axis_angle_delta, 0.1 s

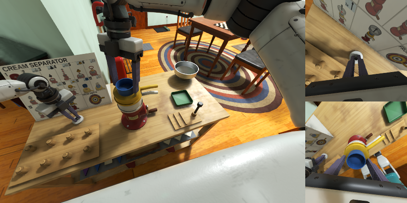R 457 4 247, -13 11 -99, -66 -75 0, 85. L 526 319 17, 0 0 -100, 75 -66 0, 13. Base. Head -15 52. Camera 143 -20 520, 60 -16 -78, -26 -96 0

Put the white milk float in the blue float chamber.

right position: 0.0 0.0 0.3; rotation: -0.10 -0.97 0.24 0.1; gripper: 8.6
left position: 0.0 0.0 0.3; gripper: 0.8
